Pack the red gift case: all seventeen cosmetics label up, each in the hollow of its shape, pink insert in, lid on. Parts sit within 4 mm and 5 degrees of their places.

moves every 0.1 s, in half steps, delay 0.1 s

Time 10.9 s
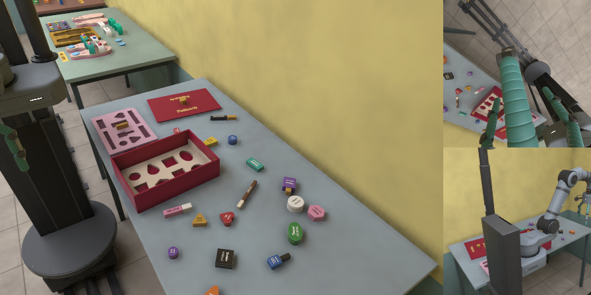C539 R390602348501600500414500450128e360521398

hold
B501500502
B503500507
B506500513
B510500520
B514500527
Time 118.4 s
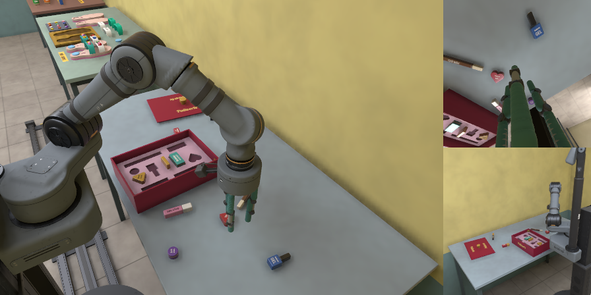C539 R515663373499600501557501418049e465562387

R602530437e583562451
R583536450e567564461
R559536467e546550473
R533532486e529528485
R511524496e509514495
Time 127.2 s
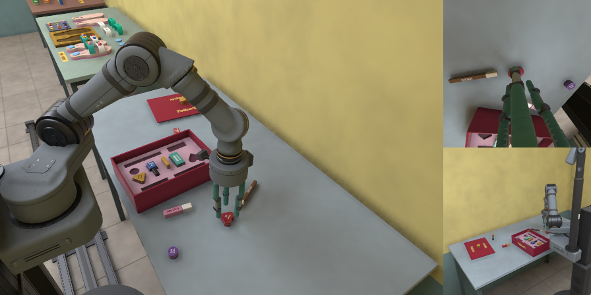C539 R506674392499600500510500400044e461563397

hold
hold
R500510500500498500500
R500522500500496500500
R500526500
R498526501500498500500
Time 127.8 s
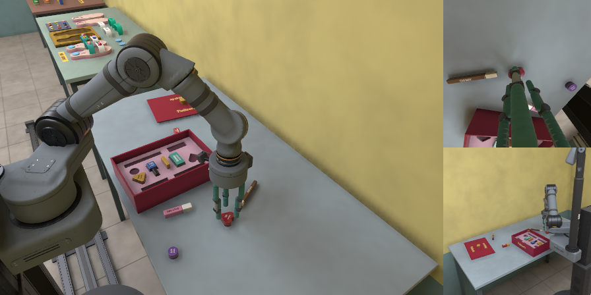C539 R506676393500600500511500401044e462565397

R500522500
R500516500499500498483
hold
hold
hold
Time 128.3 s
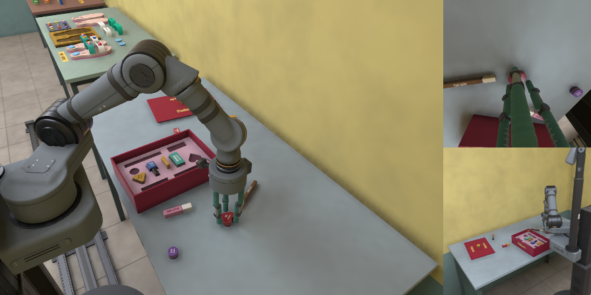C539 R506681392500600500512500401039e463567397

hold
hold
R500498500500500500494
R501486502
R499470504
R491446513501502502500e473472508
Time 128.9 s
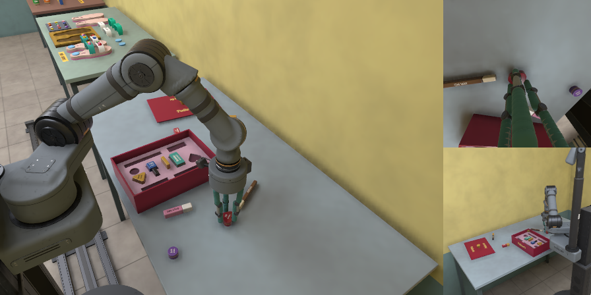C539 R506680393501600500512499401031e463567397

R485428527500506500500e457466517
R473424554500512500500e449458532
R461434579500518500500e446460542
R453450598500528500500e442470549
R445464609500536500500e443484553
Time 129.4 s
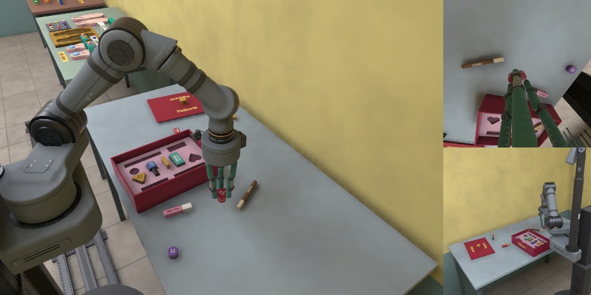C539 R501663404501600500503500400031e451557404

R441478616500540500500
R440488619500540500500
R442498618501538502500
R447506613502534499500
R457522591502526499500
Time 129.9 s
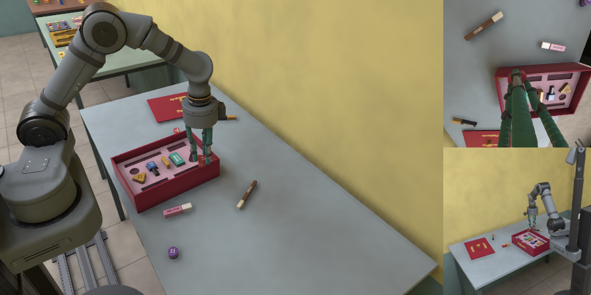C539 R485657435501600499469499405031e437554419

R466536567502516499500
R482536537502508499500
R494528514
R499516502
R500506500
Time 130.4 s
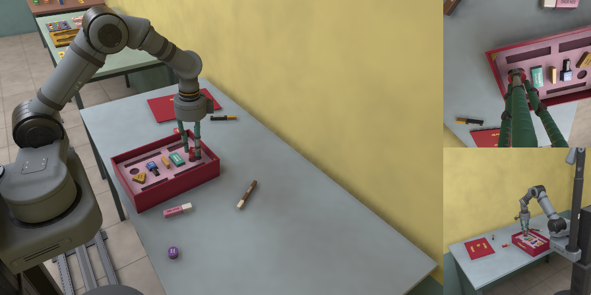C539 R478665450501600499456500410031e434559427

hold
hold
hold
R500502500
R500506500
R500510500
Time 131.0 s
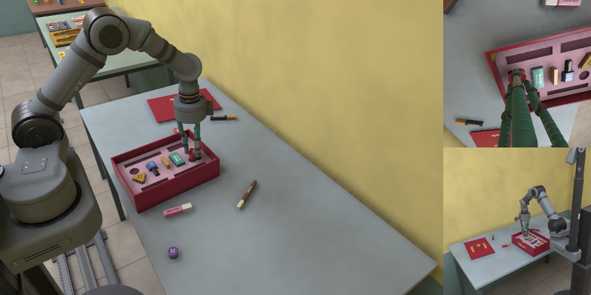C539 R478666451501600500456500410031e435559427

R500512500
R501512502
R501510502
R500510500
R500510500
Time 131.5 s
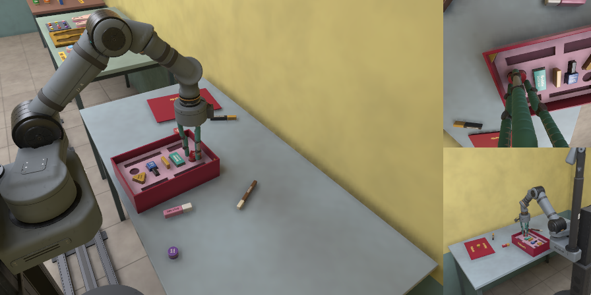C539 R478669451501600500456500410031e436560428

R500508500
R500504500
hold
hold
R500502500500500500510
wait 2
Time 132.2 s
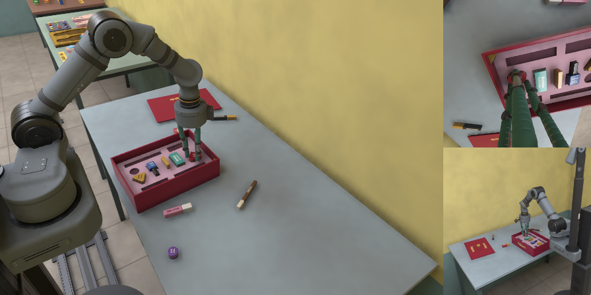C539 R478670451501600500456500410032e436561428

hold
R500492500
R500482500
R499472496
R499464490
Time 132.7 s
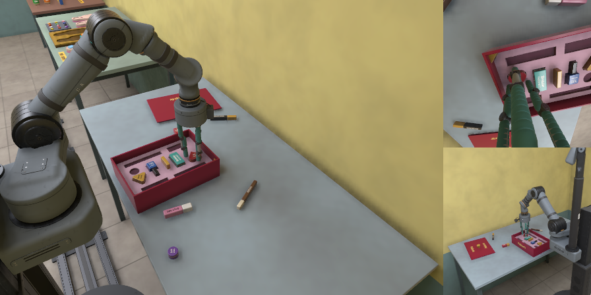C539 R478669451501600500456500410042e436560428

R497462470501498502500
R494468439501496502500
R493478408500494500500
R490488386500490500500e481476439
R489494374499488502500e485480436
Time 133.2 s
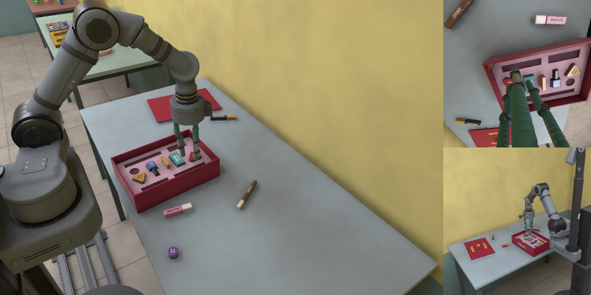C539 R477660438501600501459501409042e431553419

R487500370499486502500
R487504370498484501500
R487508370498484501500
R489508374496484501500
R489512374497486503500
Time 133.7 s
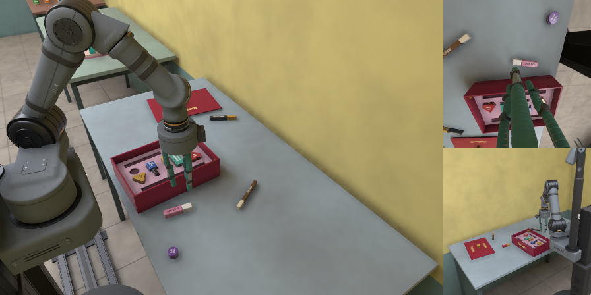C539 R473661404501600501471502404042e428548402

R489520374499486502500
R491528375498488501500
R490536392498490501500e539510444
R491544417498494501500e550510451
R496544447498496501500e543514462
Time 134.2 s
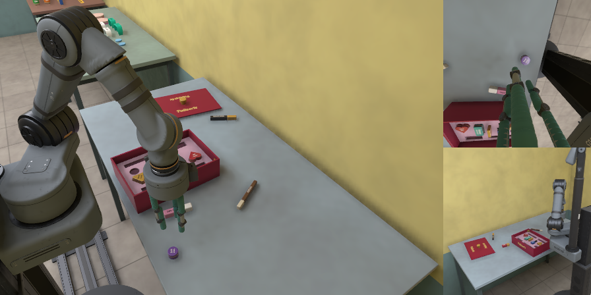C539 R470667372500600501483501401042e434549387

R498534473
R499520490
hold
hold
hold
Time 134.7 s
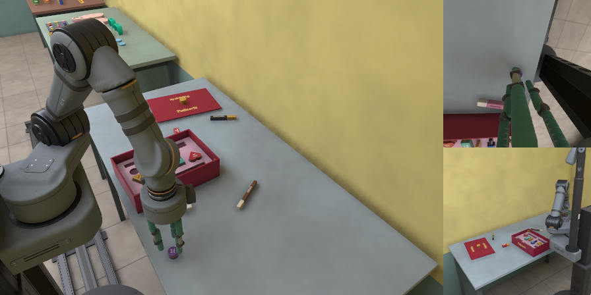C539 R469674364500600500485500401042e441552381

R500500500
hold
hold
R499510498
R499522496
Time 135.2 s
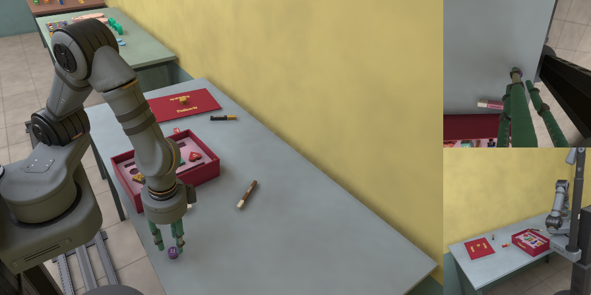C539 R470674364500600500485500401042e441552381

R499526496
R501526498
R499520498
R500516500500500500482
hold
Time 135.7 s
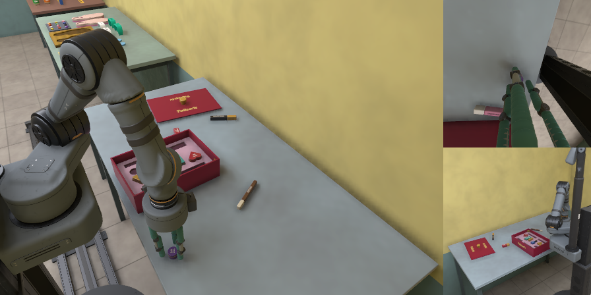C539 R469681363500600500485500401042e444556378

hold
hold
hold
hold
R500498500
R500486500500500500494
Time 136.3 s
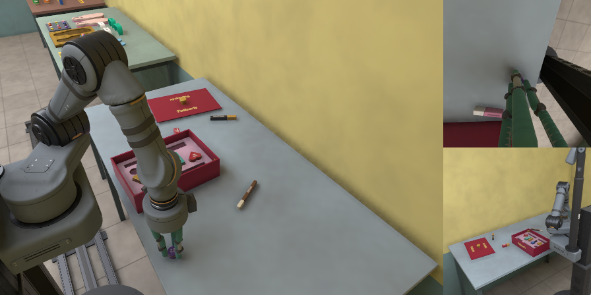C539 R469681363500600500485500401028e445556378

R499470502
R490448514500498500500
R482434531500496500500
R467432556500490500500
R454438581501484502500
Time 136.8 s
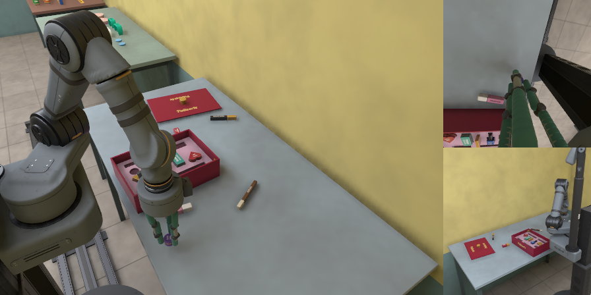C539 R467669368501600500487500401028e437549383

R442450599501478502500
R437464609501474502500
R432476613501470502500
R433484615502466501500e417490536
R433490615502466501500e424500525
